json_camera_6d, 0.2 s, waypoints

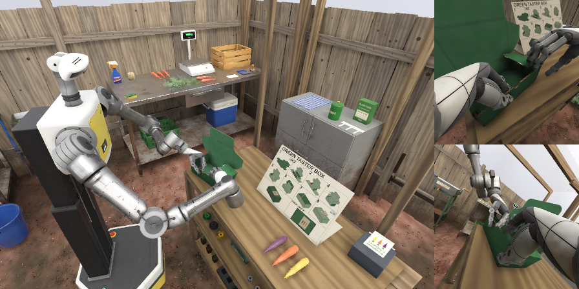R -17 195 1250, -25 32 91, -22 -94 27, 58, tips 13 15 134, 24 90 136, 9 88 135, -11 94 131. L -98 150 1350, 18 98 11, -94 20 -27, 0, tips 18 -45 134, 24 -61 136, 6 -57 135, -11 -51 129. Base. Camera 1822, 0 -82 -57
{"right": {"position": [-0.017, 0.195, 1.250], "rotation": [-0.942, 0.133, -0.308, -0.221, -0.936, 0.273], "gripper": 0.058, "thumb": [0.013, 0.015, 0.134], "index": [0.024, 0.090, 0.136], "middle": [0.009, 0.088, 0.135], "ring": [-0.011, 0.094, 0.131]}, "left": {"position": [-0.098, 0.150, 1.350], "rotation": [0.287, 0.059, -0.956, -0.942, 0.200, -0.270], "gripper": 0.000, "thumb": [0.018, -0.045, 0.134], "index": [0.024, -0.061, 0.136], "middle": [0.006, -0.057, 0.135], "ring": [-0.011, -0.051, 0.129]}, "base": [0.000, 0.000, 0.000]}

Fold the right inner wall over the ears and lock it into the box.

{"right": {"position": [-0.014, 0.194, 1.253], "rotation": [-0.963, 0.147, -0.228, -0.209, -0.939, 0.275], "gripper": 0.067, "thumb": [0.012, 0.011, 0.134], "index": [0.025, 0.091, 0.136], "middle": [0.005, 0.095, 0.136], "ring": [-0.011, 0.093, 0.131]}, "left": {"position": [-0.105, 0.157, 1.351], "rotation": [0.235, 0.066, -0.970, -0.963, 0.152, -0.223], "gripper": 0.000, "thumb": [0.022, -0.084, 0.112], "index": [0.020, -0.033, 0.122], "middle": [0.006, -0.046, 0.129], "ring": [-0.011, -0.050, 0.129]}, "base": [0.001, 0.000, 0.000]}
